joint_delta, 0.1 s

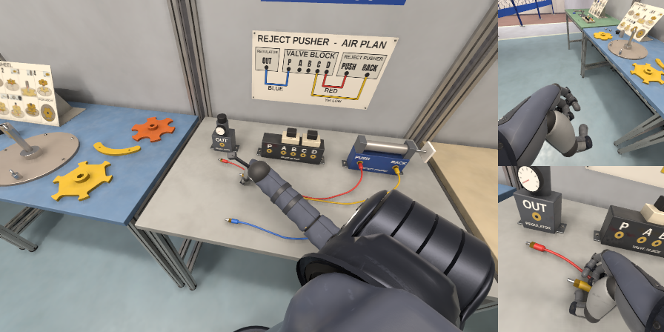R joints 2 25 3 99 -1 -67 76, 540 -421 1, 38 18 -91, 43 -90 0, 14, tips 18 26 106, 17 68 108, 6 43 75, -10 40 66, -22 39 60. L joints -23 58 38 130 62 -71 68, 437 385 238, 28 -52 -81, -82 -57 8, 14, tips 17 -26 107, 17 -68 108, 7 -43 74, -10 -40 66, -21 -39 60. Torso joints 781. Base. Head -42 45. Camera 110 -53 635, 52 -47 -71, -67 -74 0

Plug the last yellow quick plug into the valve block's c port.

R497498501489502509500501t500500500i499501501m500500499r500500500l500500500 L502503497500499500504501t500500500m500500500r500500500l500500500 B500500500 E501500
